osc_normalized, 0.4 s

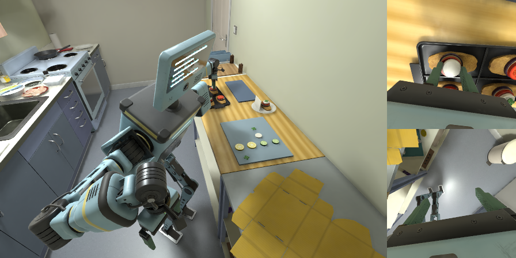R 378 -411 256, 0 0 -100, 0 -100 0, 110. L -74 822 52, 1 0 -100, 59 -81 1, 42. Base. Camera 613 -579 823, -43 65 -62, 86 52 -6

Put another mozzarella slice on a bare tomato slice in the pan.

[0.000, 0.000, 0.000, 0.000, 0.000, 0.000, -1.00, -0.002, 0.000, 0.000, 0.000, 0.000, 0.000, -0.02, 0.000, 0.000, 0.000]
